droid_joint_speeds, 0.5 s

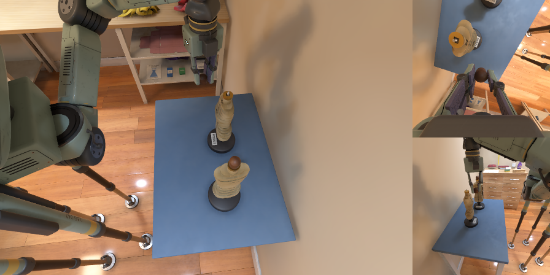R joints -61 121 62 100 52 108 -142, 620 -5 1104, -1 0 -100, -100 3 1, 25. Torso joints 601. Base. Camera 408 -401 1518, 25 44 -86, 88 -48 1

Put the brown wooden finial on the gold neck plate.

[0.46, 0.07, 0.21, -0.35, 0.07, 0.02, -0.06, 0.83, 0.001, 0.000, 0.000, 0.000]
